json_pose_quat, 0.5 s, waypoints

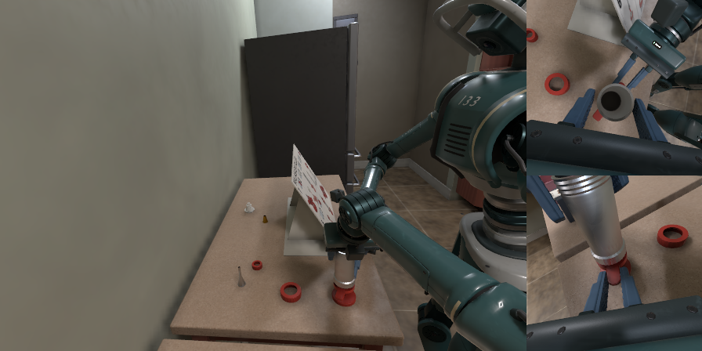R 337 161 47, 9 85 -52, 99 -11 0, 19. L 340 207 140, 18 -46 -87, -93 -36 -1, 58. Base. Camera 274 727 555, 42 -83 -36, -91 -41 -10
{"right": {"position": [0.337, 0.161, 0.047], "rotation": [0.329, -0.649, -0.582, -0.364], "gripper": 0.019}, "left": {"position": [0.340, 0.207, 0.140], "rotation": [0.141, 0.796, -0.549, 0.211], "gripper": 0.058}, "base": [0.000, 0.000, 0.000]}

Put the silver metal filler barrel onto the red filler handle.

{"right": {"position": [0.338, 0.161, 0.047], "rotation": [0.329, -0.649, -0.581, -0.365], "gripper": 0.000}, "left": {"position": [0.341, 0.206, 0.139], "rotation": [0.142, 0.924, -0.331, 0.129]}}
